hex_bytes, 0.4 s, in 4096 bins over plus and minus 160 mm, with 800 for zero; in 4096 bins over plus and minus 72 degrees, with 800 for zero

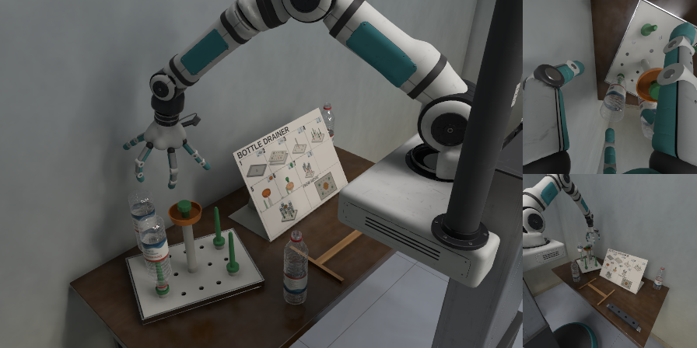R -273 675 1076, -20 98 8, -15 5 -99, 120, tips 0 -70 147, 110 -36 132, 39 54 147, -40 55 147, -113 -37 129. Base. Camera 997, -1 54 84, 100 2 0

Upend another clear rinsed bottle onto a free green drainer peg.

90C52752D8B45888F75D78008828008008008007D57CB80082D7C3800800800800800800800
